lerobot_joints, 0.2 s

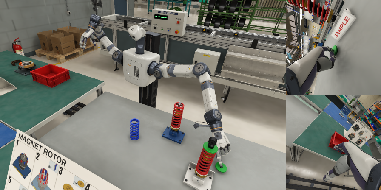R joints 39 113 21 120 -59 97 -144, 286 -349 319, 0 0 -100, 100 0 0, 96, tips 15 -12 123, 21 106 124, 4 106 125, -13 107 122, -28 104 102. L joints -4 111 -39 70 64 -10 38, 422 855 12, 4 51 -86, -90 -35 -25, 0, tips 33 -78 95, 28 -111 121, 5 -40 64, -10 -38 59, -22 -37 55. Torso joints 456. Base. Camera 1175 848 783, -68 -48 -55, -60 80 4
{"right_j1.pos": 39.1, "right_j2.pos": 112.7, "right_j3.pos": 20.7, "right_j4.pos": 120.2, "right_j5.pos": -58.8, "right_j6.pos": 96.7, "right_j7.pos": -144.1, "right_grip.pos": 100, "right_thumb_x.pos": 14.9, "right_thumb_y.pos": -12.0, "right_thumb_z.pos": 123.1, "right_index_x.pos": 21.1, "right_index_y.pos": 105.6, "right_index_z.pos": 124.2, "right_middle_x.pos": 3.9, "right_middle_y.pos": 106.3, "right_middle_z.pos": 125.3, "right_ring_x.pos": -12.6, "right_ring_y.pos": 106.7, "right_ring_z.pos": 121.6, "right_little_x.pos": -28.1, "right_little_y.pos": 104.4, "right_little_z.pos": 102.2, "left_j1.pos": -3.7, "left_j2.pos": 110.5, "left_j3.pos": -38.6, "left_j4.pos": 70.3, "left_j5.pos": 64.1, "left_j6.pos": -9.9, "left_j7.pos": 37.7, "left_grip.pos": 0, "left_thumb_x.pos": 32.8, "left_thumb_y.pos": -77.9, "left_thumb_z.pos": 94.8, "left_index_x.pos": 28.3, "left_index_y.pos": -110.8, "left_index_z.pos": 120.9, "left_middle_x.pos": 5.3, "left_middle_y.pos": -40.2, "left_middle_z.pos": 63.8, "left_ring_x.pos": -10.1, "left_ring_y.pos": -37.5, "left_ring_z.pos": 58.9, "left_little_x.pos": -22.2, "left_little_y.pos": -37.4, "left_little_z.pos": 54.7, "t1.pos": 456.1, "forward.pos": 0.0, "left.pos": 0.0, "turn_left.pos": 0.0}

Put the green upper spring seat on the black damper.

{"right_j1.pos": 39.1, "right_j2.pos": 112.7, "right_j3.pos": 20.7, "right_j4.pos": 120.2, "right_j5.pos": -58.8, "right_j6.pos": 96.7, "right_j7.pos": -144.1, "right_grip.pos": 100, "right_thumb_x.pos": 14.9, "right_thumb_y.pos": -12.0, "right_thumb_z.pos": 123.1, "right_index_x.pos": 21.1, "right_index_y.pos": 105.6, "right_index_z.pos": 124.3, "right_middle_x.pos": 3.9, "right_middle_y.pos": 106.3, "right_middle_z.pos": 125.3, "right_ring_x.pos": -12.6, "right_ring_y.pos": 106.7, "right_ring_z.pos": 121.6, "right_little_x.pos": -28.1, "right_little_y.pos": 104.4, "right_little_z.pos": 102.2, "left_j1.pos": 10.9, "left_j2.pos": 110.9, "left_j3.pos": -48.7, "left_j4.pos": 77.8, "left_j5.pos": 53.0, "left_j6.pos": -14.0, "left_j7.pos": 44.8, "left_grip.pos": 0, "left_thumb_x.pos": 32.6, "left_thumb_y.pos": -78.7, "left_thumb_z.pos": 94.5, "left_index_x.pos": 28.6, "left_index_y.pos": -110.1, "left_index_z.pos": 121.5, "left_middle_x.pos": 5.5, "left_middle_y.pos": -40.3, "left_middle_z.pos": 64.6, "left_ring_x.pos": -10.0, "left_ring_y.pos": -37.0, "left_ring_z.pos": 59.6, "left_little_x.pos": -21.8, "left_little_y.pos": -37.5, "left_little_z.pos": 55.3, "t1.pos": 456.0, "forward.pos": 0.0, "left.pos": 0.0, "turn_left.pos": 0.0}
